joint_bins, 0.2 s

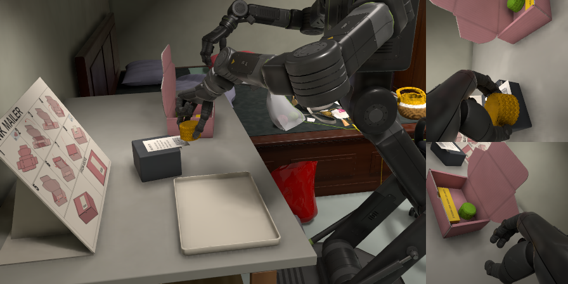R joints 1 67 6 105 93 -60 -33, 425 -384 973, 14 11 -98, 75 64 18, 29, tips 15 25 124, 24 69 125, 7 68 125, -10 40 66, -21 39 59. L joints 68 54 -87 118 38 -50 16, 469 163 918, 35 21 -91, -57 82 -3, 46, tips 15 -15 124, 23 -77 125, 7 -75 125, -10 -41 59, -21 -41 54. Torso joints 341. Base. Camera 354 1215 1333, 5 -92 -40, -100 -4 -3

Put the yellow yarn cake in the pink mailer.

128 128 128 128 128 128 128 75 128 128 128 128 128 128 128 128 128 128 128 128 128 128 128 133 103 126 114 137 127 117 84 128 128 128 128 128 128 128 128 128 128 128 128 128 128 128 128 128 128 128
